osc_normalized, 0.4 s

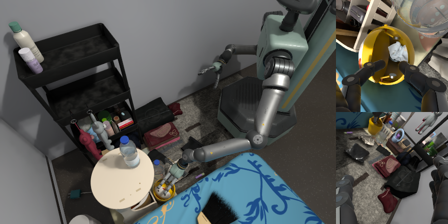R 391 18 368, 41 85 -34, 77 -12 63, 126, tips 0 -75 145, 23 74 147, 0 74 147, -23 74 147. L 514 706 155, 40 41 -82, -22 -82 -52, 20, tips 0 20 145, 23 -102 130, 0 -18 147, -23 -102 129. Camera 398 1082 1352, 16 -58 -80, -97 -24 -2

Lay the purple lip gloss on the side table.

[0.000, 0.000, 0.000, 0.000, 0.000, 0.000, -1.00, 0.000, 0.000, 0.000, 0.000, 0.000, 0.000, 0.000, 0.000, 0.000, 0.000, 0.000, 0.000, -0.147, -0.170, 0.243, -0.227, 0.075, -0.002, -0.31, 0.000, 0.206, -0.001, 0.000, 0.000, 0.000, 0.000, -0.219, -0.001, 0.000, 0.000, 0.007]
